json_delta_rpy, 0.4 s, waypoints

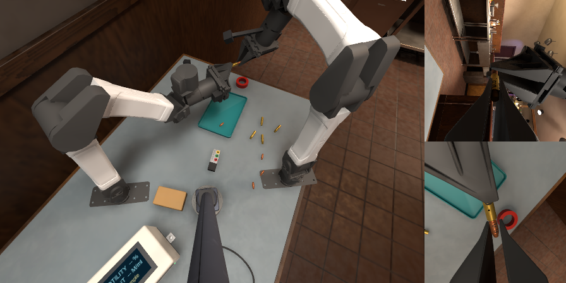R 411 -153 227, 28 23 -93, 86 37 35, 11. L 396 -112 225, 43 -90 0, -14 -7 99, 9. Camera -96 -6 626, 47 -5 -88, -10 -99 0

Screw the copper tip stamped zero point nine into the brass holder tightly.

{"right": {"position": {"x": 2.7, "y": 0.3, "z": 1.8}, "grip": 0.58}, "left": {"position": {"x": -5.6, "y": -3.7, "z": -0.3}, "rotation": {"roll": 5.7, "pitch": -12.5, "yaw": -2.3}, "grip": 0.00}}
